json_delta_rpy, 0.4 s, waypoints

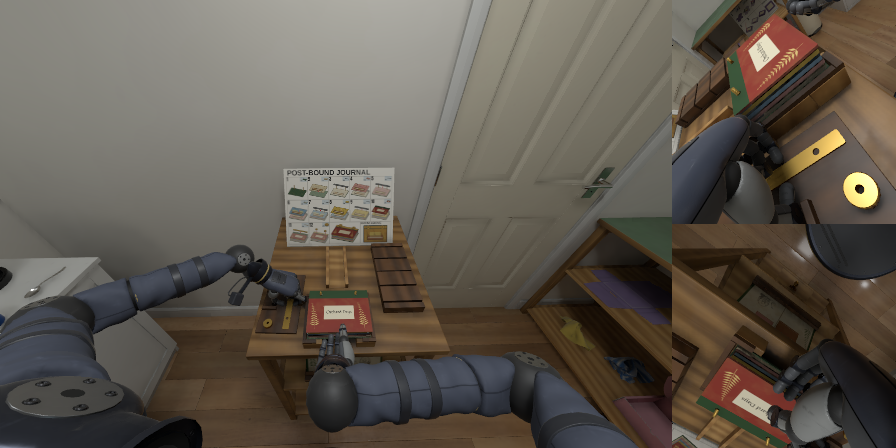R 372 92 96, 92 28 -28, -26 -10 -96, 13, tips 15 33 124, 21 61 125, 4 61 125, -13 61 121, -28 64 109. L 444 284 5, 1 -1 -100, -31 95 -1, 13, tips 17 -27 106, 17 -66 108, 6 -43 74, -10 -40 66, -21 -39 59. Base. Camera 130 28 632, 74 25 -63, 32 -95 0

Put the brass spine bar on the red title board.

{"right": {"position": {"x": -4.5, "y": -2.2, "z": -0.2}, "rotation": {"roll": 2.5, "pitch": 0.8, "yaw": -0.3}, "thumb": {"thumb_x": 0.1, "thumb_y": -0.5, "thumb_z": 0.1}, "index": {"index_x": 0.0, "index_y": 0.1, "index_z": -0.1}, "middle": {"middle_x": -0.7, "middle_y": -0.4, "middle_z": 0.0}, "ring": {"ring_x": 0.0, "ring_y": 0.3, "ring_z": 0.1}, "little": {"little_x": 0.0, "little_y": -0.4, "little_z": 0.0}}, "left": {"position": {"x": -0.1, "y": -1.6, "z": -2.6}, "rotation": {"roll": 0.5, "pitch": 0.3, "yaw": -0.1}, "grip": 0.14, "thumb": {"thumb_x": 0.2, "thumb_y": -0.5, "thumb_z": -0.3}, "index": {"index_x": 0.0, "index_y": -2.0, "index_z": -0.1}, "middle": {"middle_x": 0.1, "middle_y": 0.0, "middle_z": 0.3}, "ring": {"ring_x": -0.1, "ring_y": -0.3, "ring_z": -0.5}, "little": {"little_x": 0.3, "little_y": -0.1, "little_z": -0.8}}}
